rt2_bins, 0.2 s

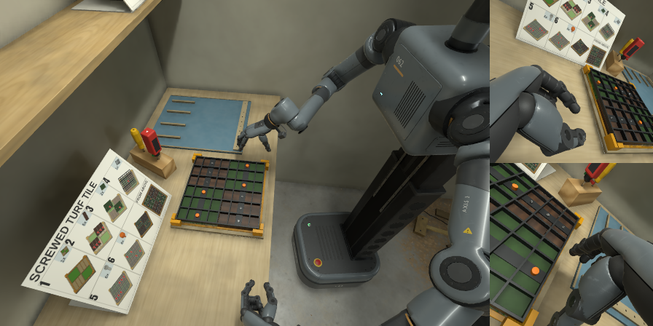R 517 -135 973, 0 0 -100, 99 -16 0, 96, tips 17 -13 122, 29 105 124, 6 107 125, -18 107 121. L 543 404 1009, -16 -90 -41, -98 10 18, 11, tips 17 -27 123, 25 -65 125, 6 -44 75, -13 -40 67. Base. Camera 587 563 1726, -3 -63 -77, -100 4 0

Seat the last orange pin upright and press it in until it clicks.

1 128 128 128 128 128 128 0 128 128 128 128 128 128 128 128 128 128 128 128 128 128 128 128 128 128 226 128 128 128 128 128 128 128 128 128 128 128 128 128 128 128
